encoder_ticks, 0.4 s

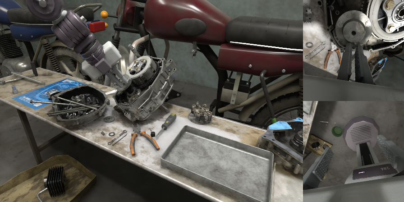R joints 138 4 -85 115 -72 46 -149, 306 43 493, 0 0 -100, 0 -100 0, 104. L joints 53 101 -98 103 -9 -7 -5, 374 610 149, 59 10 -80, 81 -6 59, 9. Torso joints 529. Camera 288 14 406, 25 85 -47, 96 -29 0
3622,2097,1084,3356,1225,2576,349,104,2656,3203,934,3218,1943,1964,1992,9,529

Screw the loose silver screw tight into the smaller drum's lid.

3622,2097,1084,3356,1225,2576,349,104,2644,3203,938,3218,1956,1961,1902,0,529
